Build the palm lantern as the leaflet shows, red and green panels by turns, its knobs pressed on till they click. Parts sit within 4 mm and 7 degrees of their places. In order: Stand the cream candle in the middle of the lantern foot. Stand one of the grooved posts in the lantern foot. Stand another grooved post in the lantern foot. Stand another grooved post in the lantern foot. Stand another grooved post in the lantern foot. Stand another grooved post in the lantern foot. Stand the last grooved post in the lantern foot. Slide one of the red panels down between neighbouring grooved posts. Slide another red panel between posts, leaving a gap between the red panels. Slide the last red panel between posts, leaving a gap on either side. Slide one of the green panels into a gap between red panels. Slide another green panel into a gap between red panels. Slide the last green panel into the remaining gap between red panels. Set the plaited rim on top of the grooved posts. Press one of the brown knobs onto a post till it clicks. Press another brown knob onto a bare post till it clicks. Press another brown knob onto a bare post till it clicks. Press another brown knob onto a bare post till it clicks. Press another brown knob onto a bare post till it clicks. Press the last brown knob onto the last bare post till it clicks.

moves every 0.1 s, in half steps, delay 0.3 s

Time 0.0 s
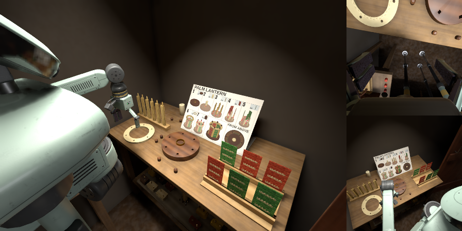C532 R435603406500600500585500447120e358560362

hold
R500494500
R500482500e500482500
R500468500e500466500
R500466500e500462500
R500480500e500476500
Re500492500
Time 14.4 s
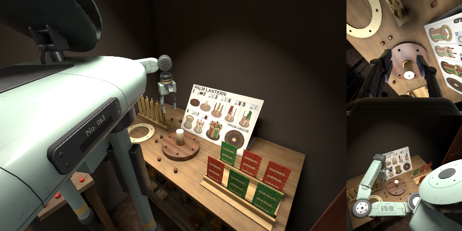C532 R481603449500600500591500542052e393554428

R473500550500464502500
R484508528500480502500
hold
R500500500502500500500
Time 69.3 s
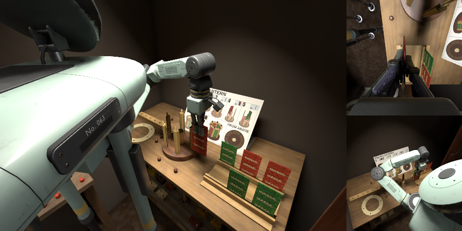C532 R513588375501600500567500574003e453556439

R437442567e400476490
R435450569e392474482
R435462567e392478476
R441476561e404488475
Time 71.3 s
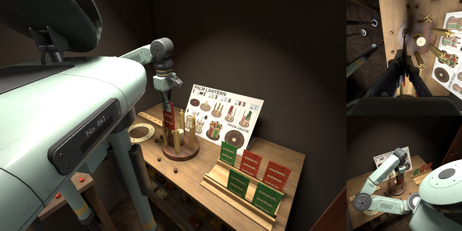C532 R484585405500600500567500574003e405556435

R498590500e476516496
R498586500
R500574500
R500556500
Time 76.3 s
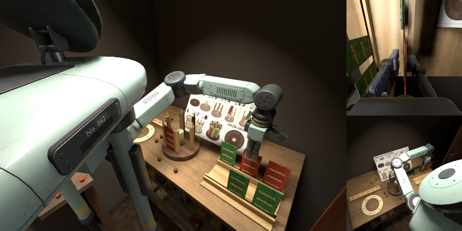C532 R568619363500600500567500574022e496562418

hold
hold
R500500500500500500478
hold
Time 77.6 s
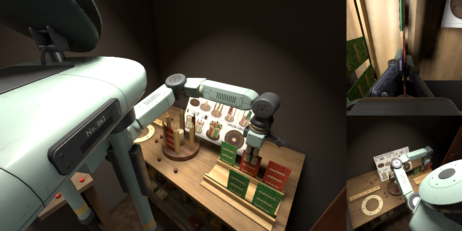C532 R568624363500600500567500574003e497565419

R500440502
R498418508500504500500
R494422518500508500500
R483448544500520500500
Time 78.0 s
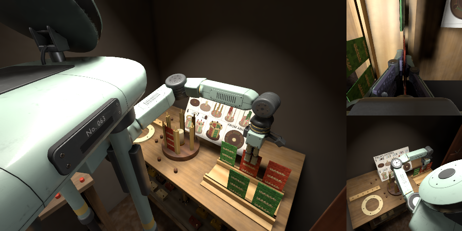C532 R568621363500600500567500574003e496562418

R467478569500530500500
R455474577500534500500
R447452573500534500500
R443434565500536502500
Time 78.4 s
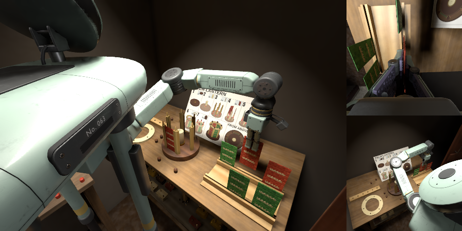C532 R566607369500600500574500567003e490558422

R441434561500534502500
R437436563500536502500
R433440561500536502500
R425446561502538502500
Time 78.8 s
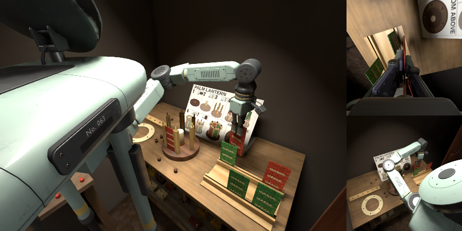C532 R555597384501600500588499547003e476556430

R419454561502540502500
R417462559500540502500e416492523
R415466561500542502500e408486517
R415468561500542502500e402480509
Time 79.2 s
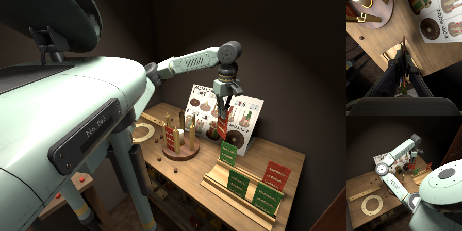C532 R542587395501600500597499526003e465555435

R419474557500540502500e410492507
R433492547500532502500e424496503
R452512533500522502500e440498501
R476514516500512502500e466494499
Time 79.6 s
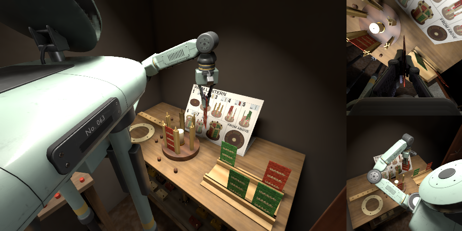C532 R525579408501600500600499497003e447553439

hold
hold
hold
R502510500
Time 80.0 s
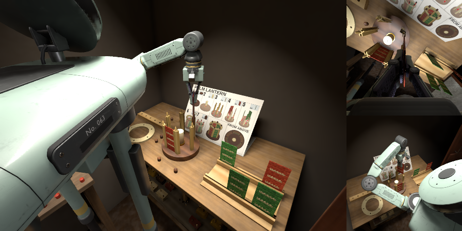C532 R515580415500600500598500480003e434552439

R502520500
R502536500
R502548502
R500568500
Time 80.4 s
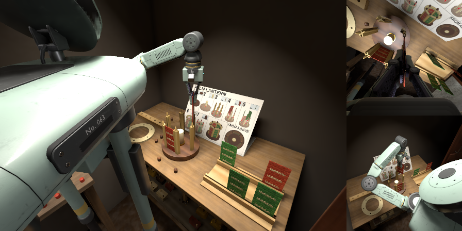C532 R515580415500600500598500479003e434552439

R500586500
R500594500
R500596500
R500586500
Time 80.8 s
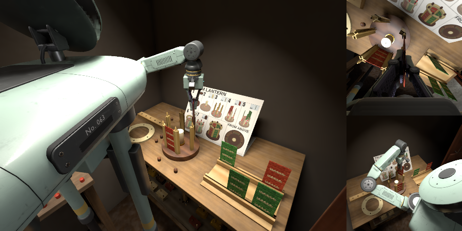C532 R515590415500600500598500479003e433557441

R500578500
R500558500
R498540500
R500520500
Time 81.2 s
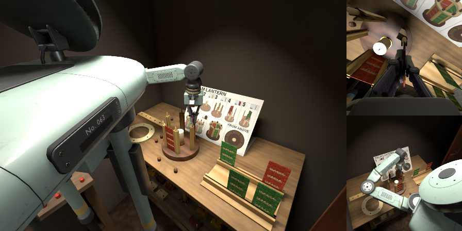C532 R515610415500600500598500479003e431566444

hold
hold
hold
R500502500500500500510
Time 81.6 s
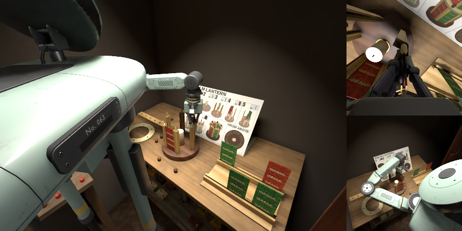C532 R515618415500600500598500479003e430571445

hold
hold
hold
hold
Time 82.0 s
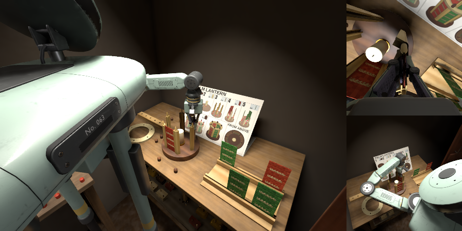C532 R515619415500600500598500479005e431571445

hold
R500470500500500500506
R500438500
R502410498
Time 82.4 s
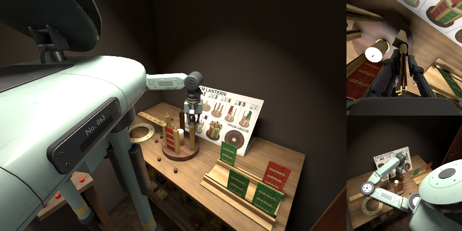C532 R515619415500600500598500479016e431571445

R510406490500496500500
R535434465500484500500
R563474439500474502500
R581500425500468502500
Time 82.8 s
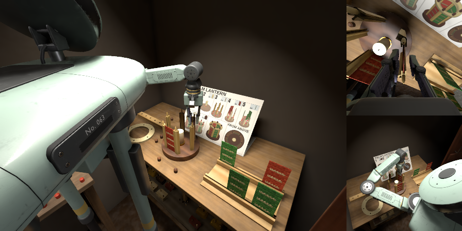C532 R515605415500600500598500479022e431566444

R581508425500466500500
R579508423500464498500
R581508421500464498500e600492470
R583510421500466498500e604510470
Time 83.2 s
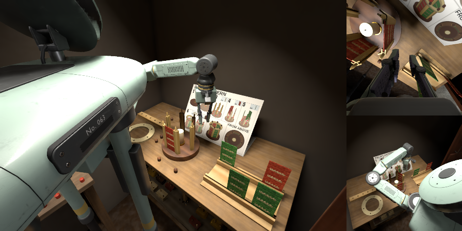C532 R528600403499600501600501498022e445556440

R581512425498466498500e599508462
R583512423500464498500
R583510421500464498500
R583508421500466498500e595518447
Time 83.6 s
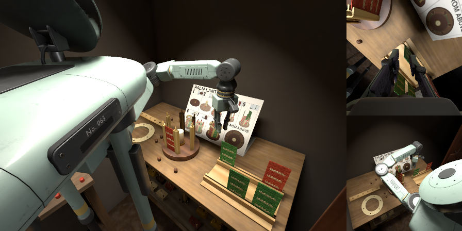C532 R545602387499600500597500523022e466554434

R581510423500466498500e593528445
R581514425500466498500
R583512423500466498500
R581510423500466498500
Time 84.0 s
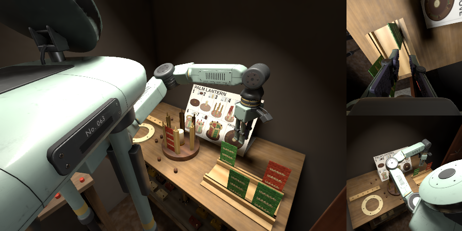C532 R563604369499600500587501549022e491556420

R579514425500466498500
R563524441500472498500
R543530459500482498500
R524522482500490498500
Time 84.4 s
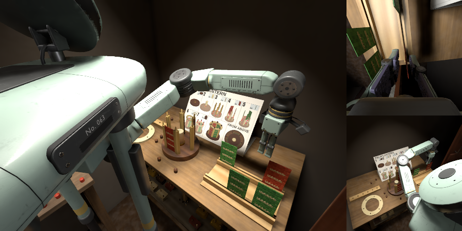C532 R580606353499600500573501569022e506557403

hold
hold
hold
R498528500
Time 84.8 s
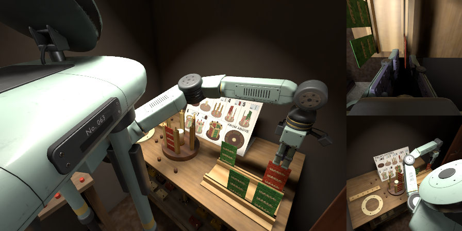C532 R586610347499600500566500575022e511559396

R498556500
R498574502
R500564502
R500542500
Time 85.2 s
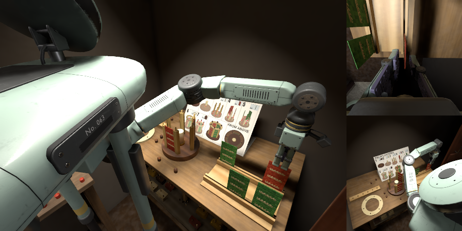C532 R586614347500600500566500575022e511560397

hold
hold
hold
hold
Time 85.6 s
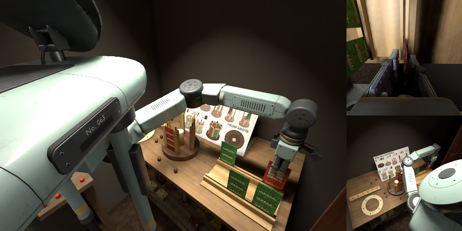C532 R586625348500600500566500575022e512566399

R500500500500500500478
hold
hold
hold
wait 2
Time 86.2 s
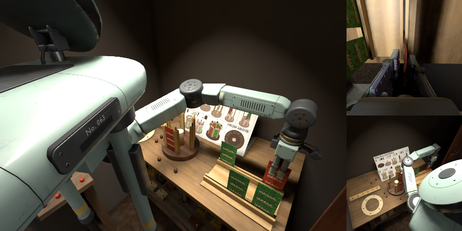C532 R586624348500600500566500575012e512566399

hold
hold
hold
hold
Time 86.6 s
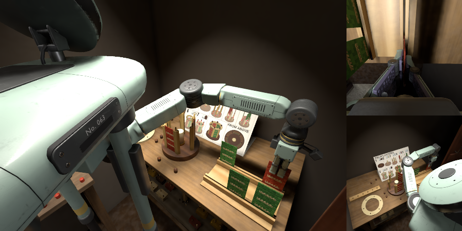C532 R586624348500600500566500575003e512566399

R500468500
R498436502
R486410512500496498500
R470408526500490500500
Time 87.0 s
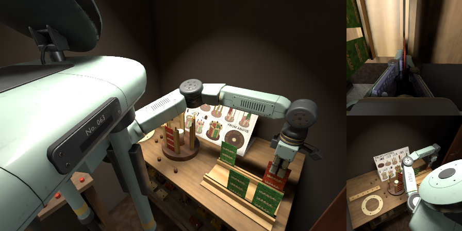C532 R586624348500600500566500575003e512565399

R455412545500486500500
R441418553500482502500
R437424559500480502500
R435426559500480502500e445472547
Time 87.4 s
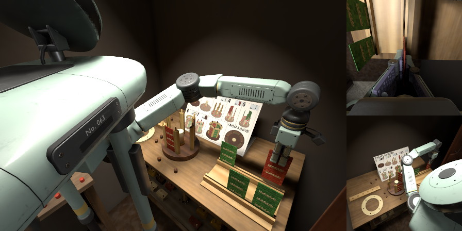C532 R583609350501600500564499577003e508558401

R433432563500478502500e441486553
R429442567500478502500e437486551
R425454571500476502500e427482551
R419464575500474502500
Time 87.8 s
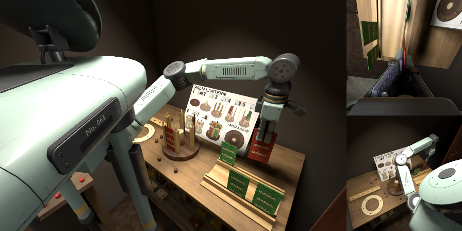C532 R571592362501600500553499585003e496549411

R417472577500474502500
R417476577500474504500
R417476577500474502500
R417476577500474502500
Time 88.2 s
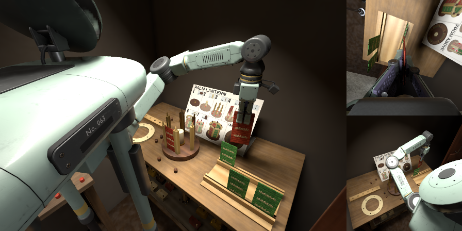C532 R555582376501600500538499592003e481546422

R417476577500474502500
R417478577498472502500
R417484577500474502500
R415488581500472502500
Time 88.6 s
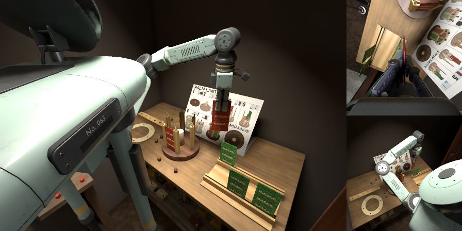C532 R536576394501600500518499598003e456543432

R417496577500474502500
R415502579500472502500
R415506579500474502500e402510497
R415506579500474502500
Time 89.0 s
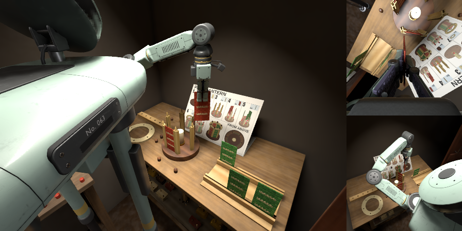C532 R521573408501600500502500600003e441544435

R415504579500474502500
R421508573500474500500
R441524557500480500500
R468538530500490500500
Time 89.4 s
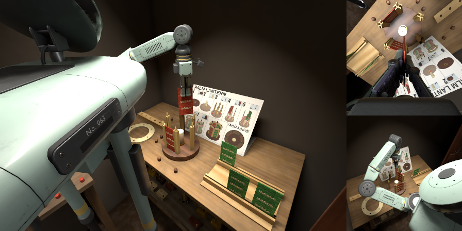C532 R503574424500600500483500598003e420547435

R488530512502496502500
hold
hold
R500500500
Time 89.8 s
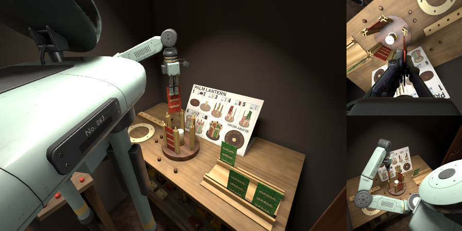C532 R491579436500600500469501595003e407553434

hold
R500506500
R500514500
R500524502500500502500
R500536502
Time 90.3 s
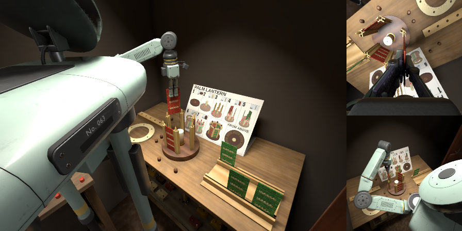C532 R491580436500600500469500595003e407553434

R502554500
R500578500
R500592500e480530504
R500600500e476518498
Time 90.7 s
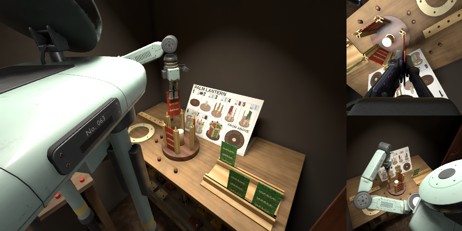C532 R491584437499600500469499595003e406554435

R500594500e480516498
R500586500e486528504
R500568500e490536508
R500552500e494526506
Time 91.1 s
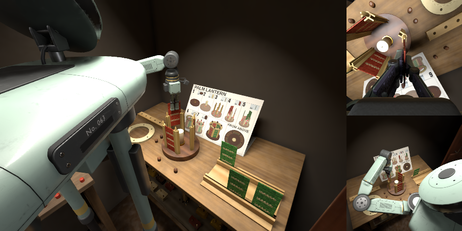C532 R491605437499600500469499595003e402561436

R500530500e494512502
Re496504500
hold
R500502500500500500500
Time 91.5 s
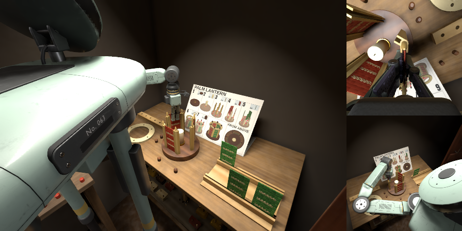C532 R491617437499600500469500595003e401566437

hold
R500502500500500500510
hold
hold
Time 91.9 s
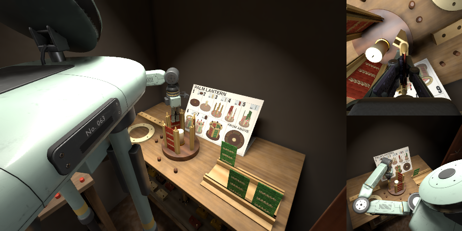C532 R491618437500600501469499595003e401566437

hold
hold
hold
hold
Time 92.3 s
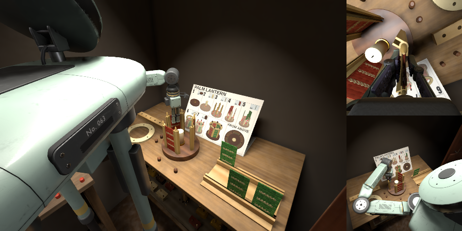C532 R491619437500600500469499595016e401566437

hold
R500470500500500500506
R500438500
R500408500
R504406496500502500500
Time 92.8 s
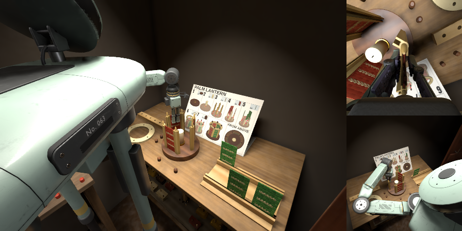C532 R491619437500600500469499595016e401566437

R526452476500512500500
R549504453500524502500
R567518437498534502500
R575498429498538500500
